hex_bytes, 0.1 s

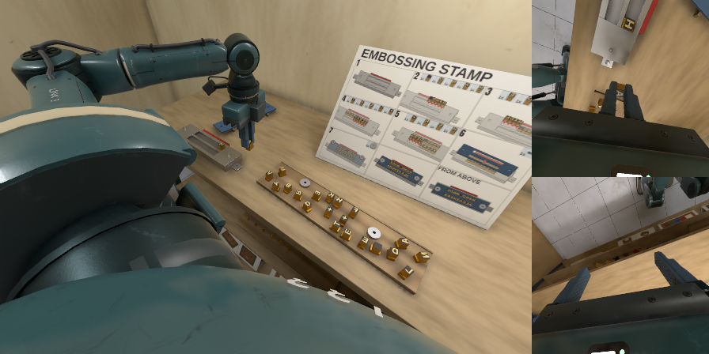R 438 181 -236, 0 100 0, -65 0 76, 110. L -47 357 465, 1 100 -1, 52 0 86, 13. Base. Head 49 47. Camera 438, 0 73 68, 100 0 0

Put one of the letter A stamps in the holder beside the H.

80080080080080080000094F7E680C7FD80C86BFFF800800800800800
